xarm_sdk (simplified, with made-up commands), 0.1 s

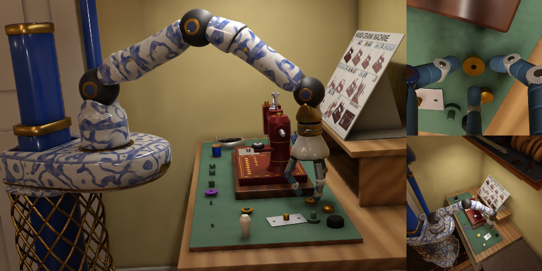R 635 49 46, 0 0 -100, 99 13 0, 41, tips 0 -28 146, 25 15 147, -25 14 147. Base. Camera 888 -1104 482, -41 88 -23, 91 41 -7
arm.set_servo_cartesian([634.5, 48.6, 46.3, -179.9, 0.0, 97.4])
arm.set_gripper_position(244)
arm.move_thumb(0.0, -28.1, 146.1)
arm.move_index(24.6, 14.5, 146.6)
arm.move_middle(-24.8, 14.2, 146.7)
base.move(0.0, 0.0, 0.0)

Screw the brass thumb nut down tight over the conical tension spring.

arm.set_servo_cartesian([634.2, 48.8, 31.0, -179.8, -0.1, 97.6])
arm.move_index(24.7, 14.6, 146.5)
arm.move_middle(-24.9, 13.9, 146.7)
